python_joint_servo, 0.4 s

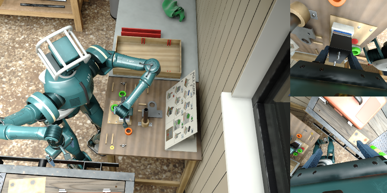R joints -5 127 33 102 -47 103 -150, 342 -338 411, 0 0 -100, 0 -100 0, 110. L joints 98 27 -114 119 -75 96 -146, 283 163 93, -31 44 -84, -82 -57 0, 58. Torso joints 391. Base. Camera 980 -611 1871, -31 44 -84, 78 62 4
right.servo_j([-0.092, 2.213, 0.583, 1.784, -0.827, 1.800, -2.613])
right.gripper.move(0.110)
left.servo_j([1.706, 0.463, -1.982, 2.073, -1.307, 1.677, -2.551])
left.gripper.move(0.058)
torso.move(0.391)
base.move(0.000, 0.000, 0.000)

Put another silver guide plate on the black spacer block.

right.servo_j([-0.092, 2.211, 0.582, 1.786, -0.828, 1.799, -2.612])
left.servo_j([1.719, 0.463, -1.981, 2.075, -1.295, 1.678, -2.552])
left.gripper.move(0.067)
